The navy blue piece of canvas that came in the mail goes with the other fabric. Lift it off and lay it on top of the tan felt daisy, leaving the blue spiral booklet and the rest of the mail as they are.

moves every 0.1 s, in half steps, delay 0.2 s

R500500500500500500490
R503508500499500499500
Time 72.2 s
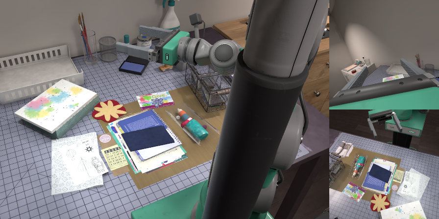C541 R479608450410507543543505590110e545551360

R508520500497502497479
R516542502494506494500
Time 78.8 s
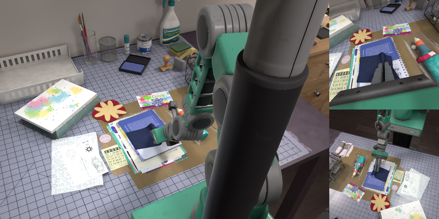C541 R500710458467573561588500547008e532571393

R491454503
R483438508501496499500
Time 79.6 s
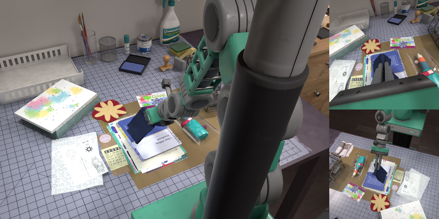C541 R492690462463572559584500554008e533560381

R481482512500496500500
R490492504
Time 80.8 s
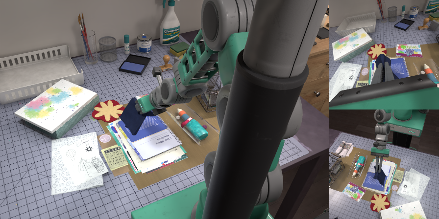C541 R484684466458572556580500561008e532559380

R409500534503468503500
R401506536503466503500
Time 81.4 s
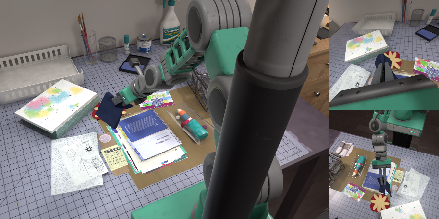C541 R461685476443570543560500580008e526567393

R489528549501484504500
R510528554
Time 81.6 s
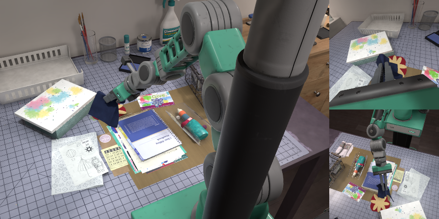C541 R454686479438569537551500586008e524573399

R524534557
R525538556
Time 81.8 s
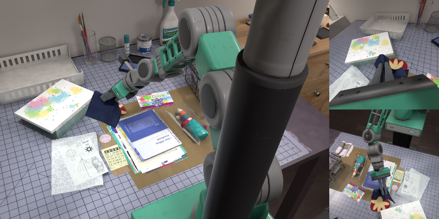C541 R451689484435569533545500589008e524578404

R523546547
R519552540
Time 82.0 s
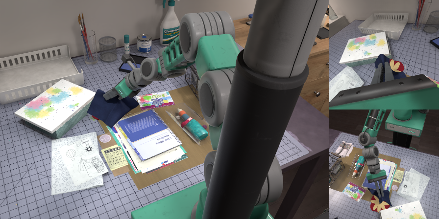C541 R453692490435568532545500589008e525583408

R511560523
R501560507
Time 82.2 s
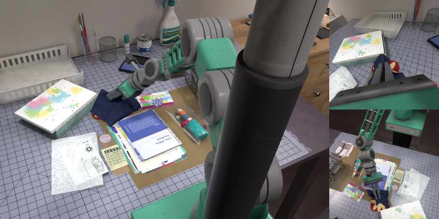C541 R456696494434568532545501589008e526588411

R495552491
R492540486
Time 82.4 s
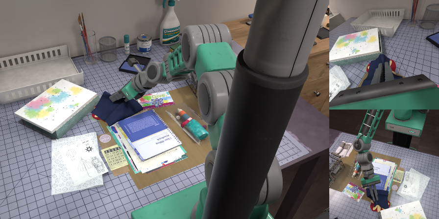C541 R457702497434568532545501590008e526593414

R493526484
R493516487
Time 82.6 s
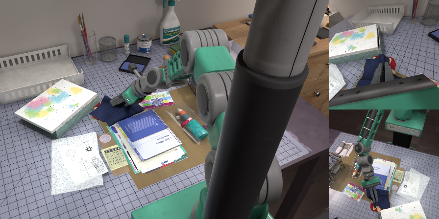C541 R457707497434568532545501589008e526597416

hold
hold
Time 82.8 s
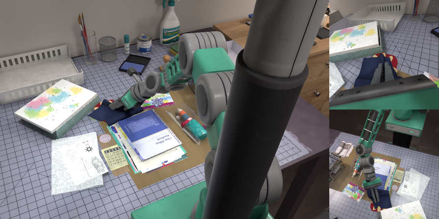C541 R456710495434568532545500589008e525598416

hold
R501502501500500500540
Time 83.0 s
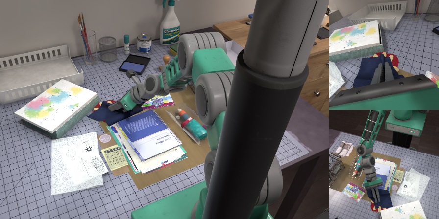C541 R455711494434568533545500589008e525598416

R503504503500500500540
R504502507500500500540
R507502513500500500540
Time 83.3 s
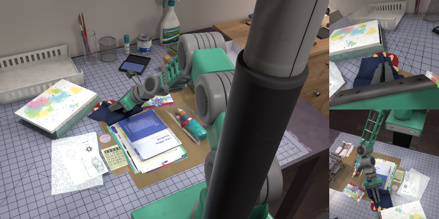C541 R455711494434568533545500589008e525598416

R508502517500500500540
R511502520
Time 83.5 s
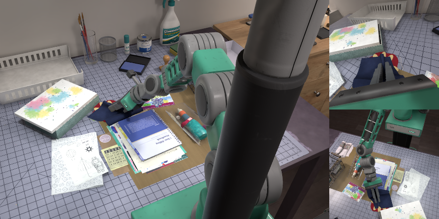C541 R456711495434568533545500589015e525599416

R511502520
R509502519499500499518
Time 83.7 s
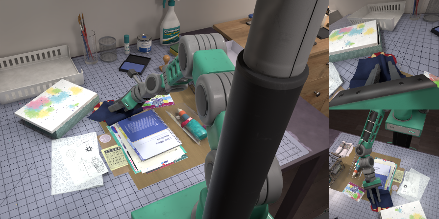C541 R456711497434568533545500589033e525600417

R507500513
hold
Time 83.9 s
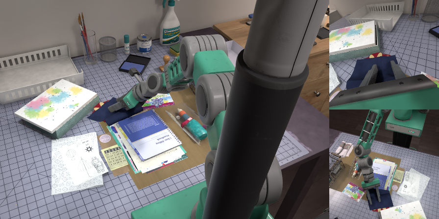C541 R457711498434568533545500589047e526601417

R501494501
R500484500
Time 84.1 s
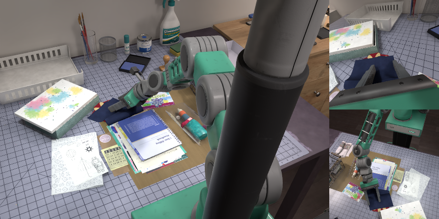C541 R458711500435568532545501589060e527602418

R504468499
R507454496
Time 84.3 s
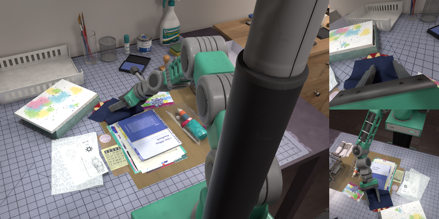C541 R458711500435568532545501589060e527602418

R517440492
R527432485
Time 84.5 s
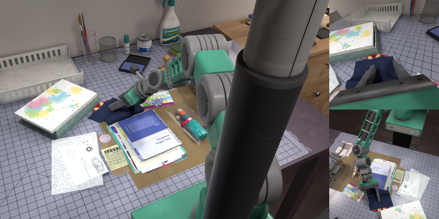C541 R459709500435568532545500589060e527600417

R537428481
R544434477500500500500
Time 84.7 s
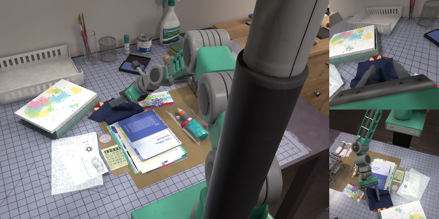C541 R460703499435568533545500589060e528595415

R543446478
R537458481
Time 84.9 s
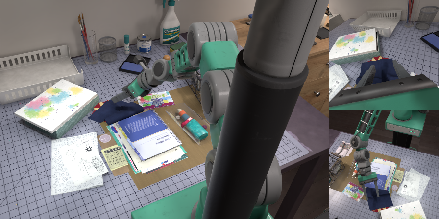C541 R463696498435568533545500589060e530589413

R527470488
R517482492
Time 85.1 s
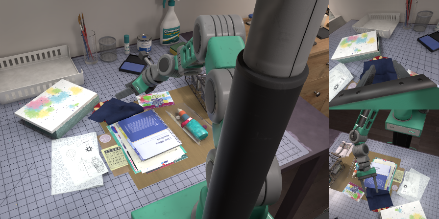C541 R468691495435568533545500589060e532583410

R510490496
hold
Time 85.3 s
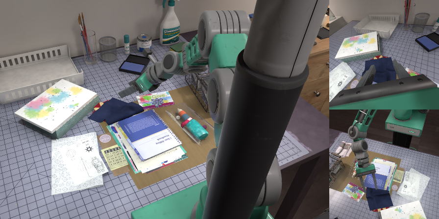C541 R471688494435568533545500589060e534581408

hold
hold
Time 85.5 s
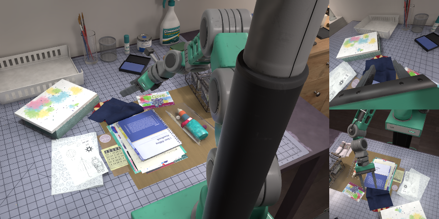C541 R472686494435568533545500589060e535580407

R494500497500496497496
R492502494502490493492
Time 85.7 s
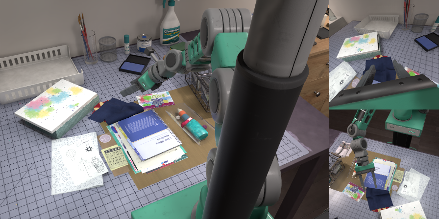C541 R472686493435568533545500589060e535579407

R486502491503482489500
R483504488505476485489
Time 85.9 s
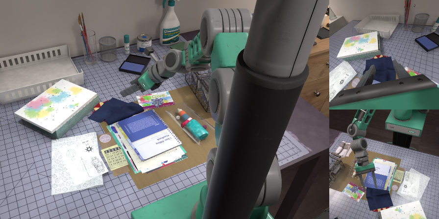C541 R471686493435569532544500590060e535579407

R480506488505470482500
R479508487505466479496
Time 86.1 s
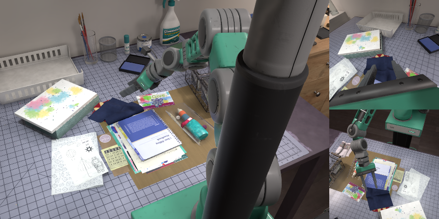C541 R470686492436571529538497593049e534580407

R482508487505466476500
R483508488506464475496
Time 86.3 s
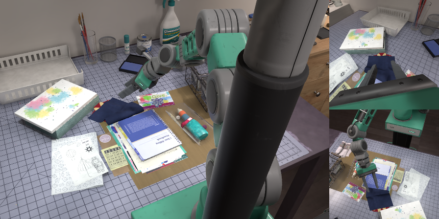C541 R468687491438575523528493596045e533580408

R485510487506464478500
R488512490506464478496
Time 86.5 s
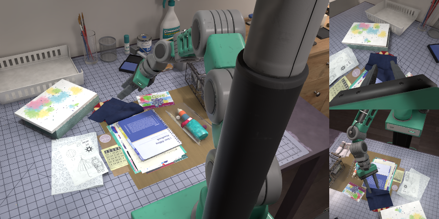C541 R466688490442579518516490598041e531581409

R488512490505466476500
R488510490505466476496
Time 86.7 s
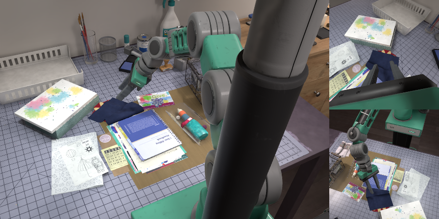C541 R465689489445582514506487599041e528582409

R489510491506464478500
R492514491506464478500
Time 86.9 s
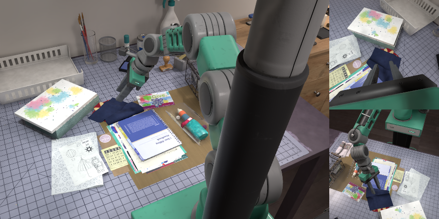C541 R464690488450586509494486599037e526583410

R490514493505464476500
R490514493505466476500
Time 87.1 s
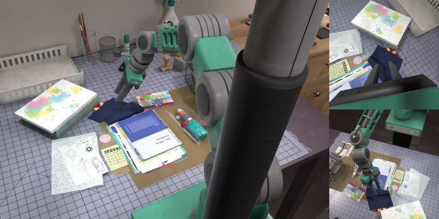C541 R463691487457590505478484596033e524585411

R492516491505464476500
R493516493506464478500
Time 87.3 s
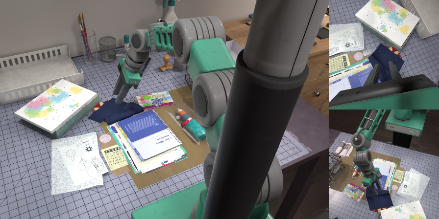C541 R462692486462592502469485594033e521587411

R493516493506464478500
R493518496506466478500
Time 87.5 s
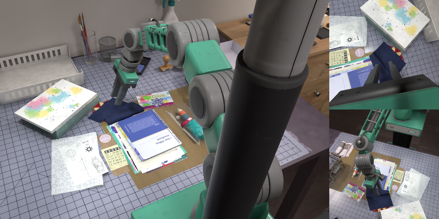C541 R461694485471596499454487588033e518589412

R493518496508466476500
R494522494506466475500
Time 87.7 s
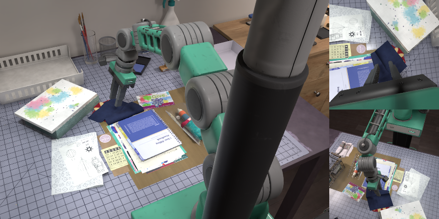C541 R461696485478597498443489581033e515591412

R494522494506464475500
R496528496506466478500
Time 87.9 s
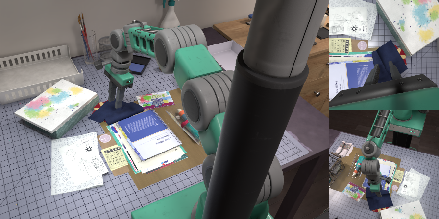C541 R460697484485599498433492574033e512593411

R494538497506474483500
R493548496503486489500
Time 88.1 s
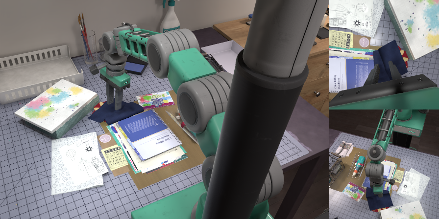C541 R459700484494600498424496565033e508596411

R494550497
R497540500501498499500
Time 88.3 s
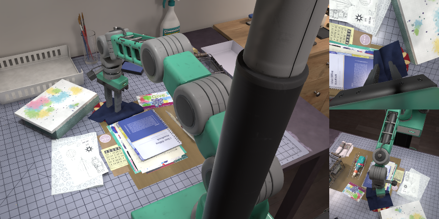C541 R459703483499600500419499559033e505598410

R499528501
R500520500
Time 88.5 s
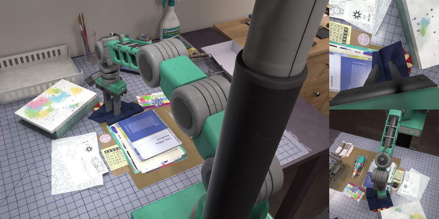C541 R458707483500600499419500558033e503602411

hold
hold
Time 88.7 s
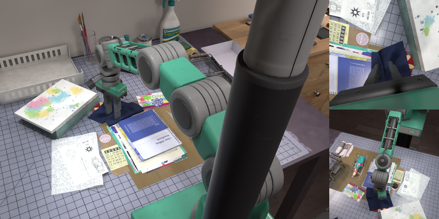C541 R458711483500600500418500558033e502604411

hold
R500504500497500497500
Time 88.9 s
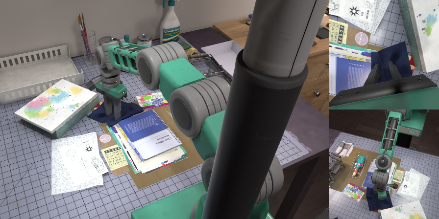C541 R458712483500600500418500558033e502604411

R500508500494500494500
R500510500496500493500
hold
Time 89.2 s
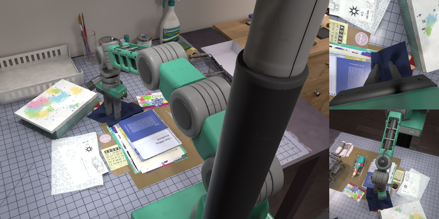C541 R458712483500600500418500558033e502605411

hold
hold
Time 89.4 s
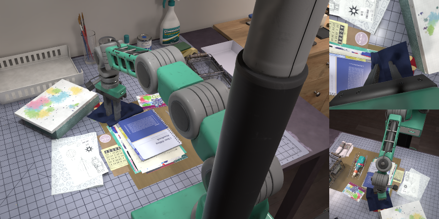C541 R458713483503600498418503558033e501608412

hold
R500502500500500500490
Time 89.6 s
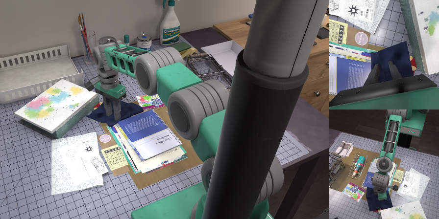C541 R458713483503600498418504558033e501608412

R500502500500500500490
R500502500500500500490
hold
R500502500500500500490
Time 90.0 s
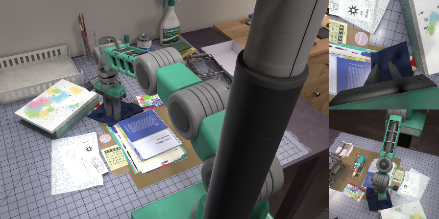C541 R458713483503600498418504558033e501608412

R500500500500500500490
R501500499500500500492
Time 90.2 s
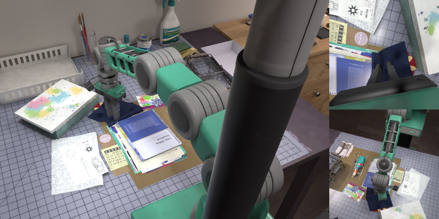C541 R458713483503600498418504558023e501608412

R501500499500500500493
hold
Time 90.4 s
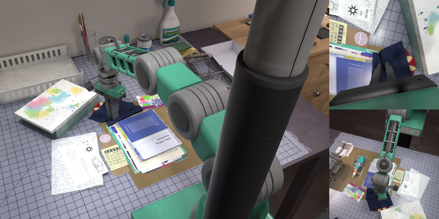C541 R458713483503600498418504558013e501608412

R500502500
hold
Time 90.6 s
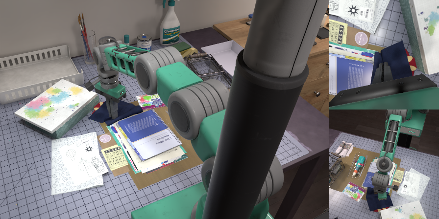C541 R458713483503600498418503558003e501608411

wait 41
R499494501
R499488501
R497474503501500504500
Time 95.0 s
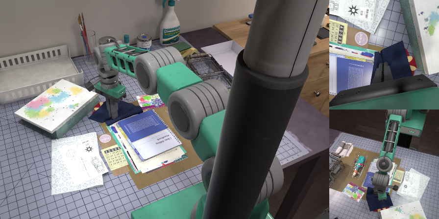C541 R458713483503600498418504558003e501608411

R497466503504500507495
R494460506508500512500
